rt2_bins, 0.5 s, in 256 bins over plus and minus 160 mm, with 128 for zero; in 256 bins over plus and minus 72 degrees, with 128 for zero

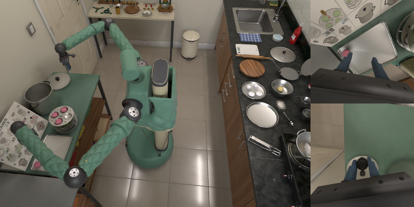R 715 -260 960, 0 0 -100, -31 95 0, 30. L 723 473 939, 0 0 -100, -71 -71 1, 58. Base. Camera -199 1069 2274, 7 -60 -80, -100 -9 -2

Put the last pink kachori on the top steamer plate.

0 104 191 133 127 128 164 255 135 198 106 128 128 128 121 128 128 128
